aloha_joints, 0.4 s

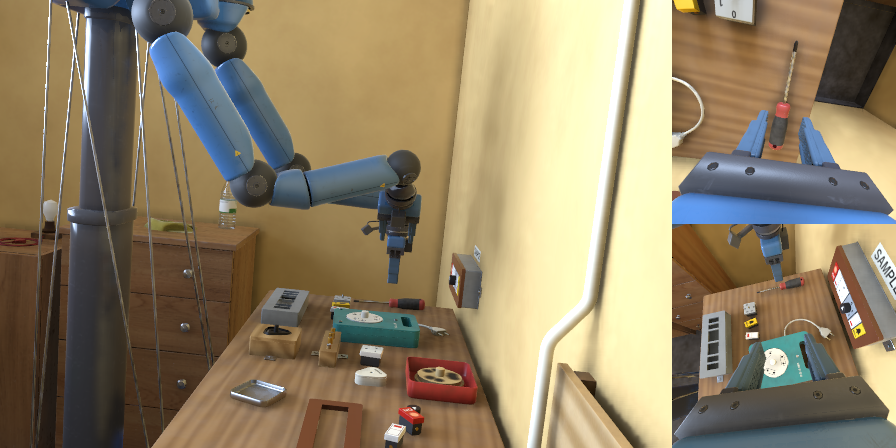R joints -20 27 80 39 -90 115, 559 108 255, 0 67 -75, 100 1 0, 56. L joints 23 28 58 0 -85 -22, 557 417 88, 1 0 -100, -1 100 0, 44. Torso joints 830. Base. Camera 576 -1520 489, -10 99 -14, 99 11 9
[0.400, 0.486, 1.011, -0.002, -1.489, -0.385, 0.47, -0.350, 0.465, 1.396, 0.676, -1.568, 2.015, 0.59, 0.830, 0.000, 0.000, 0.000]

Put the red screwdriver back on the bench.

[0.399, 0.476, 1.083, -0.002, -1.554, -0.385, 0.47, -0.350, 0.464, 1.398, 0.676, -1.569, 2.016, 0.59, 0.830, 0.000, 0.000, 0.000]
